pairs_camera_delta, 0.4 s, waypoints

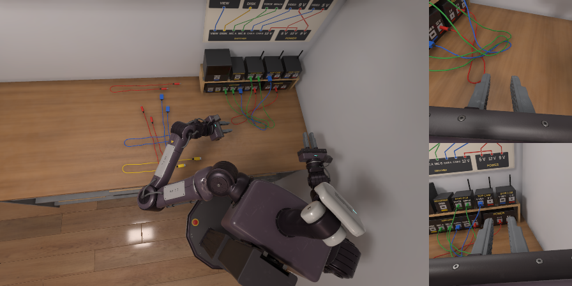R 422 -34 1016, -3 -92 40, 99 2 12, 20. L 68 -79 1113, 73 -10 68, 33 91 -23, 29. Base. Camera 1149, 12 -32 -94

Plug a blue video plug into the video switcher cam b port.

R: position x=+0 y=+0 z=+0 | L: position x=-156 y=+3 z=+30 rotation rx=-5.7 ry=-7.9 rz=+11.4 | base forward=+0 left=+0 turn_left=+0.0
